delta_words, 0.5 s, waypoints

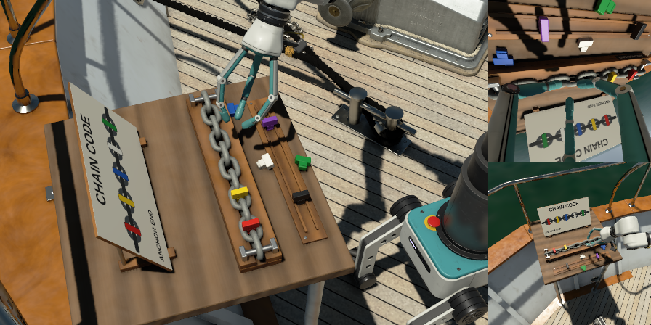R -26 1012 896, -32 83 -45, -10 -50 -86, 30, tips 0 -22 199, 18 11 200, -18 11 199. Base. Camera 1928, -1 79 61, 100 1 0

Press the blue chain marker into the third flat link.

R left 2 down 21 away 39 tipaway 23 ccw 30 tipleft 24 open 1t500501500i500500500m500500500 B500499500
